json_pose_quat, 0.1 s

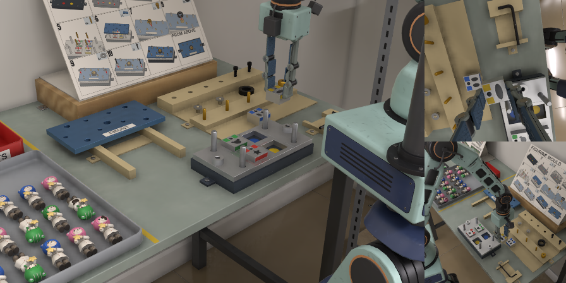R 423 32 920, 1 -1 -100, -95 -31 -1, 39. Base. Camera -579 741 1436, 77 -42 -48, -47 -88 2
{"arm": {"position": [0.423, 0.032, 0.920], "rotation": [0.002, -0.809, 0.588, -0.008], "gripper": 0.039}, "base": [0.000, 0.000, 0.000]}

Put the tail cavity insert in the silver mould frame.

{"arm": {"position": [0.382, 0.061, 0.937], "rotation": [0.001, -0.804, 0.595, -0.003], "gripper": 0.001}}
